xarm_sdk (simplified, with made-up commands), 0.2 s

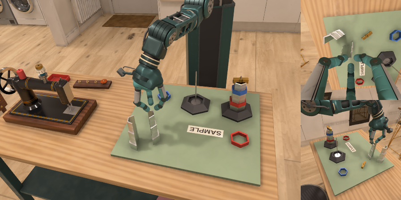R 532 -323 168, 0 0 -100, -59 81 0, 18, tips 0 -17 152, 15 9 152, -15 9 152. Base. Camera 1161 -284 713, -77 -5 -64, 3 99 -11
arm.set_servo_cartesian([532.1, -323.3, 168.2, 179.7, -0.2, -144.0])
arm.set_gripper_position(106)
arm.move_thumb(0.0, -17.5, 152.4)
arm.move_index(15.3, 8.8, 152.2)
arm.move_middle(-15.1, 8.7, 152.4)
base.move(0.0, 0.0, 0.0)

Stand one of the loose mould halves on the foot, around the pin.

arm.set_servo_cartesian([531.9, -323.4, 167.6, 179.7, -0.2, -144.0])
arm.move_thumb(0.0, -16.7, 152.4)
arm.move_index(15.0, 8.8, 152.6)
arm.move_middle(-14.8, 8.7, 152.4)
base.move(-0.2, 0.0, 0.0)
